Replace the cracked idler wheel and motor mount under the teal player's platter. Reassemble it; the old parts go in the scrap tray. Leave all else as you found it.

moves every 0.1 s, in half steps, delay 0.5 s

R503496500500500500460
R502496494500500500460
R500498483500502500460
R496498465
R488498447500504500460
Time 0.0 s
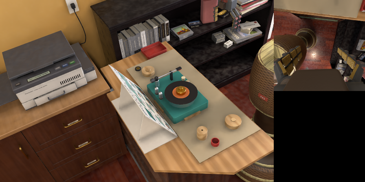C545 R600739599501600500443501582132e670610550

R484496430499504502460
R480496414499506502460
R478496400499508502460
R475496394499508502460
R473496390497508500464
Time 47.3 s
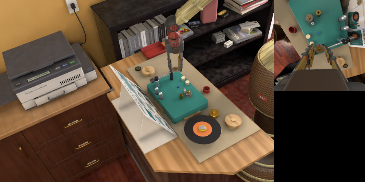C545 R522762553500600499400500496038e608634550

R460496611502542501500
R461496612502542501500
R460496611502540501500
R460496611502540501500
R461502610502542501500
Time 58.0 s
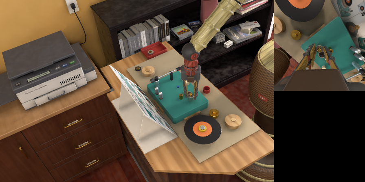C545 R540774504501600501401501514030e614634527

hold
R502498501500500500511
hold
hold
hold
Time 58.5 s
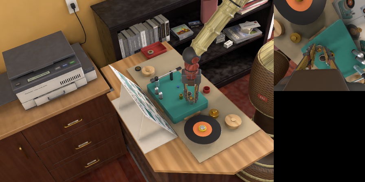C545 R540777502500600500401500515030e613635526

hold
hold
hold
R503488500
R502480501500500500507
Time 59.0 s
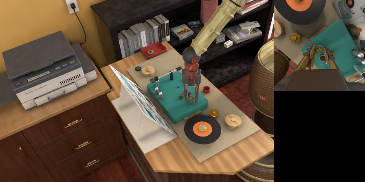C545 R540777502500600500401500515033e613635526

R501472513
R501470530
R499474543
R498482550
R498498550
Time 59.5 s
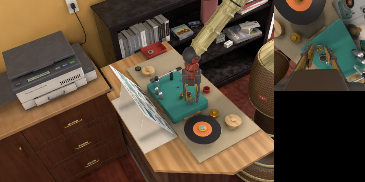C545 R540775502500600500401500515042e614634526

R499512543
R499524532
R499528522
R501524513
R502518504
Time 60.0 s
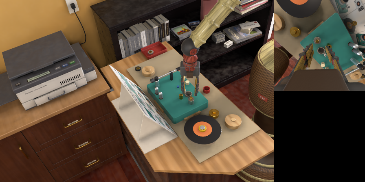C545 R539771511500600499401500515049e616632530

R504512501
R506506499
hold
R503498500
hold
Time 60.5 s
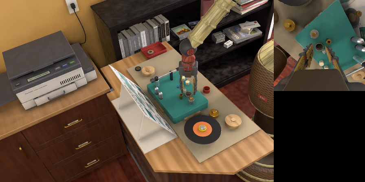C545 R538778517500600500401500515049e612635533

hold
R503504500
R503512500
R503516500
R501512498
hold
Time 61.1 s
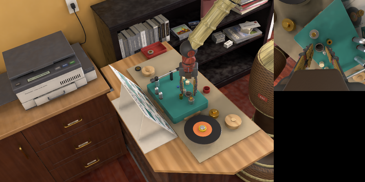C545 R538779517500600500401500515049e612635532

hold
hold
R503496500500500500467
hold
hold
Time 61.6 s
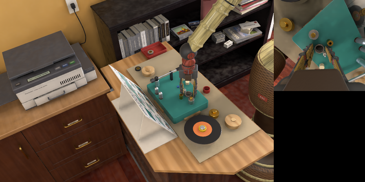C545 R538782517500600500401500515049e610637532

hold
hold
hold
hold
hold
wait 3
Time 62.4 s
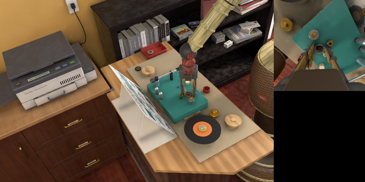C545 R538782517500600500401500515036e610637532

R502498501502500501492
hold
hold
hold
hold
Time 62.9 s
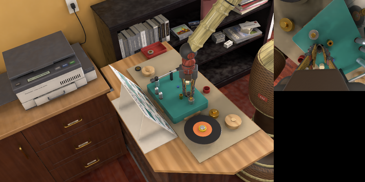C545 R538782517501600500401501515022e610637532

hold
R503488500
R503474500
R503450500
R503432502
R500422510
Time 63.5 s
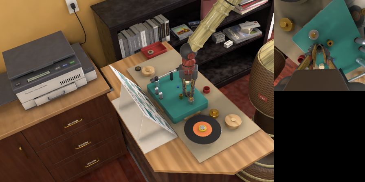C545 R538782517500600500401500515021e610637532

R496422522500504500500
R490432537498508499500
R486446554498512499500
R480462572500514500500
R477476587502516501500
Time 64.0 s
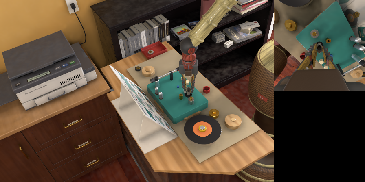C545 R538770518500600500401500515021e616631533

R476488596502518501500
R473492599501520498500
R474496602501522498500
R473498603502522501500
R473498603503520502500
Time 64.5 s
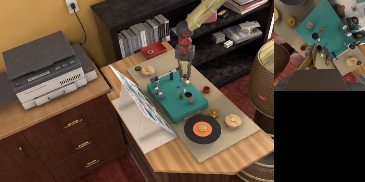C545 R534759532500600499403500525021e619627540

R475496603502520501500
R474496602502520501500
R474496602502520501500
R474496602503520500500
R474496602502522501500
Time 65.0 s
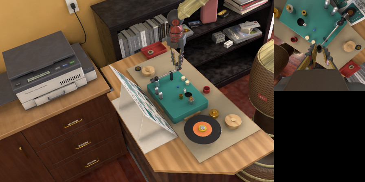C545 R527758555500600499409501540021e615630549

R474496602502522501500
R474496602502520501500
R474502602502520501500
R473510603502520501500
R474522602502520501500
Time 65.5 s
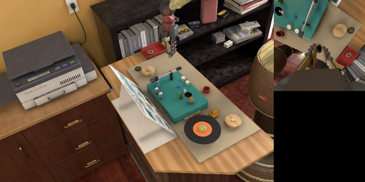C545 R518758584501600499418501558021e607636563

R474534602502520501500
R474544602502522501500
R475552600502522501500
R476558591503518502500
R479562581503516502500
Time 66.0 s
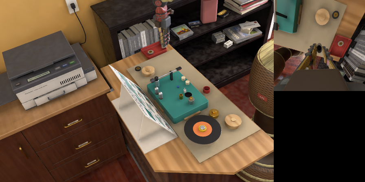C545 R511761610501600499430501571021e599646576

R483564562503512502500
R489562546500510503500
R495558528500506503500
R498548516502504501500
R501538506
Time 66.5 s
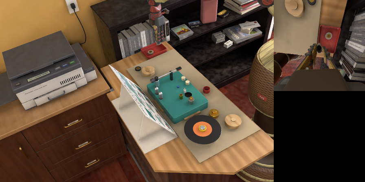C545 R503775634501600500443501582021e590665590

R500528500
R501516498
R504510498
hold
hold
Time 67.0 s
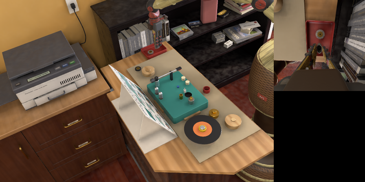C545 R501789642501600500447500585021e586678595

hold
hold
R503498500500500500524
hold
hold
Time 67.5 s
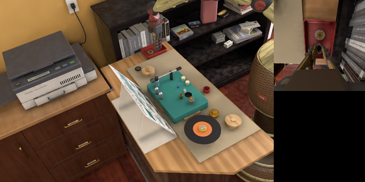C545 R501792641500600500447500585021e586679595

hold
hold
hold
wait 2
R504490498
R504480498
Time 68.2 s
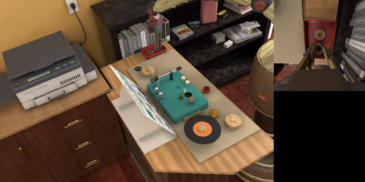C545 R501793641501600500447500585037e586680595

R506468495
R512458487500498500503
R521456471500494500500
R528458454500488500500
R538468436500486500500
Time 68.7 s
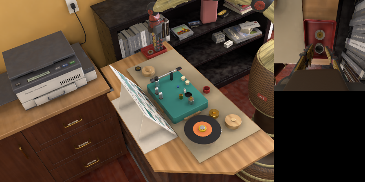C545 R501792641500600500447500585046e586679595

R545474424500484500500
R552482414500480500500
R558490406498478499500
R560496403498478499500
R561496401498478499500
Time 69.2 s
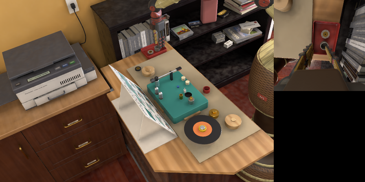C545 R505783635500600500443500582049e589669591

R558496402498478499500
R559496400498476499500
R561496401498476499500
R561496401498478499500
R559496400498478499500
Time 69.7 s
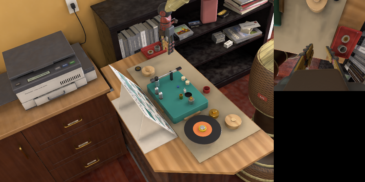C545 R520781610499600501428499570049e600649577

R559498400498478499500
R558496402498478499500
R560496403498478499500
R558496402498478499500
R559498400498476499500
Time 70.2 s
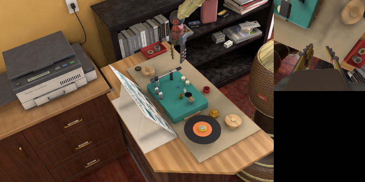C545 R535781585499600501416499554049e609639564

R559496400498476499500
R561496401498478499500
R556500408498480499500
R551506416498480499500
R541514429498484499500
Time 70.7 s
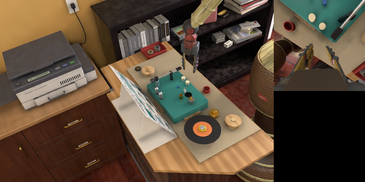C545 R548781563499600501408499538049e616633554

R532518444498488499500
R522520462498492499500
R515518476497494500500
R509516487
R505510496
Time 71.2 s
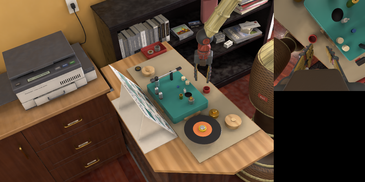C545 R562782538499600501402499519049e625628542

R503504500
hold
Re484500498
hold
R502498501
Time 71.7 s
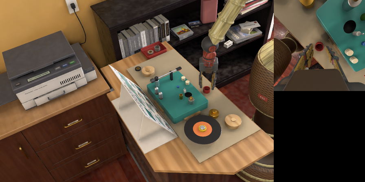C545 R566787532500600500401500515049e623630539

R502500501
R503506500
R503512500
R503514500
R501510498
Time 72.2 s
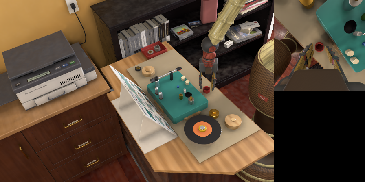C545 R566787532500600500401500515049e623630539

R503504500
R503500500
hold
R503498500500500500467
hold
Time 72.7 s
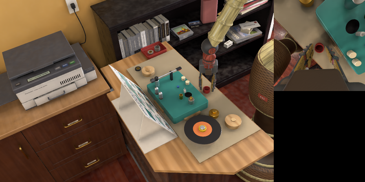C545 R566791532500600500401500515049e620632539

hold
R502496501
hold
hold
hold
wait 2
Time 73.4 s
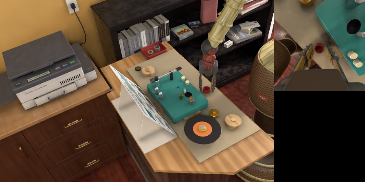C545 R566791532500600500401500515044e620632539

hold
hold
hold
R503488500500500500492
R503478500
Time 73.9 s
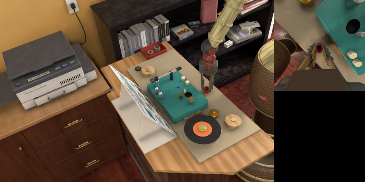C545 R566791532499600500401499515023e620632539

R503460500
R503446500
R493436495
R483436490
R467446481
R451456472
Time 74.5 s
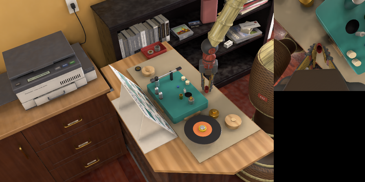C545 R566789532500600500401500515022e621631539

R438470466
R429480462
R428494460
R432506464
R445516470
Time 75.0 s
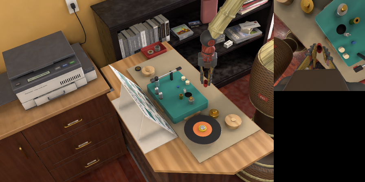C545 R561775529500600500401500515021e628625538

R461518479499500502500
R476516485
R487512491
R496510495
R500506497
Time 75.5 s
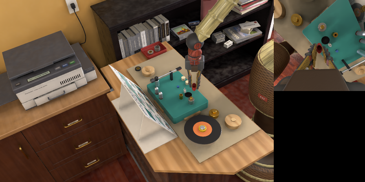C545 R545773521501600501401500515021e618630535

hold
hold
hold
R503498500
R503502500
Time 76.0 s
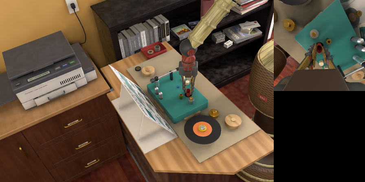C545 R538778517500600500401500515021e612635532

R503506500
R503506500
R502506501
R502506501
R503508500
R503506500
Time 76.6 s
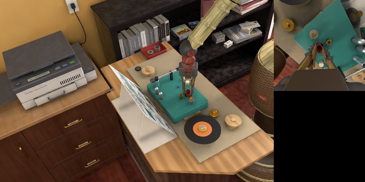C545 R538779517500600500401500515021e611635532

R504506501
R504506501
R504506501
R503502500
hold
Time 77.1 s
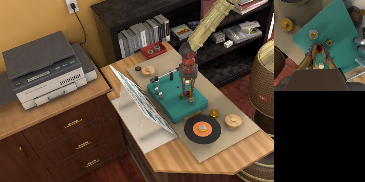C545 R538781517500600500401500515021e610637532

hold
R503496500
hold
hold
hold
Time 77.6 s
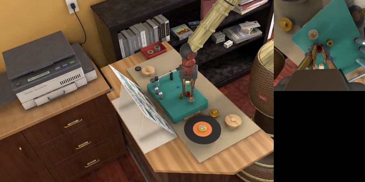C545 R538783517500600500401500515021e609637532

hold
R502498501500500500526
hold
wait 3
R506498499
hold
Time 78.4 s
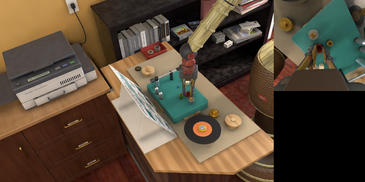C545 R538783517500600500401500515021e609637532

hold
R503498500
R503492500
R503482500
R503462500
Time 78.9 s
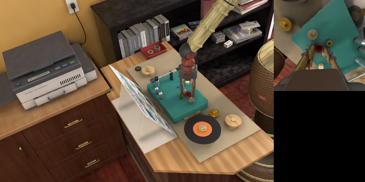C545 R538782517500600500401500515047e609637532

R503448495500500500497
R504440484
R507444470
R506454457
R508472451
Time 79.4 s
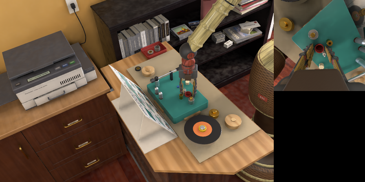C545 R538781517500600500401500515048e610637532

R508490451
R506502460
R507508470
R507512480
R504510491
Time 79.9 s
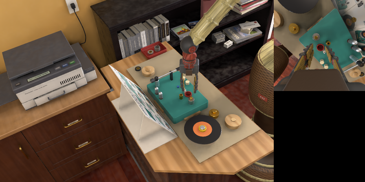C545 R539768511500600500401500515044e617631530

R502506497
hold
hold
hold
hold
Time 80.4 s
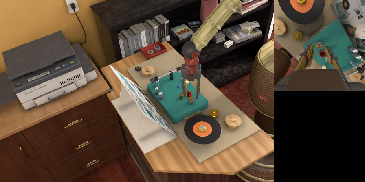C545 R540770503500600501401500515045e616632527

hold
R502498501
R500498503
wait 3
R504502501
R504510501
R503518500
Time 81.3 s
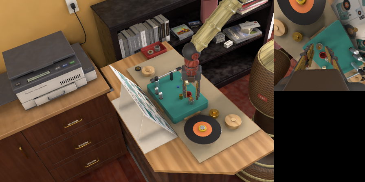C545 R540771502500600500401500515045e615633526

R501520498
R503518500
R503512502
R503504502
hold
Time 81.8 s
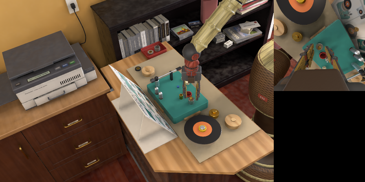C545 R540773502500600500401500515045e614634526

hold
R503498500499500502477
hold
hold
hold
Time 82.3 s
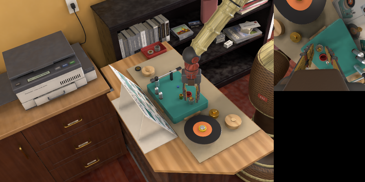C545 R540777502500600500401500515045e613635526

hold
R502496501
hold
hold
hold
hold
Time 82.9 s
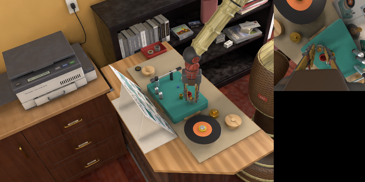C545 R540777502500600500401500515031e613635526

R503488500
R502480501
R500470514
R499468529
R499472543
R497482549
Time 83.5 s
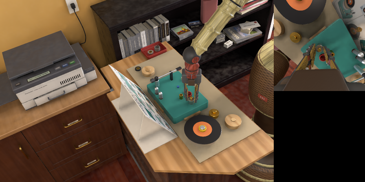C545 R540777502500600500401500515030e613635526

R495494551
R496504544
R497508532
R499510522
R502508511
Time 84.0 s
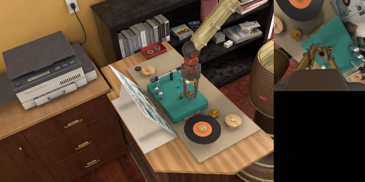C545 R539771508500600499401500515030e616632530

R504506505
hold
hold
hold
hold
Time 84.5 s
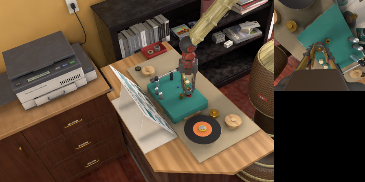C545 R538773517500600499401500515030e614633533

hold
R504500498
R504502498
R504506498
R501506498
R503508500
R502506501
R503506500
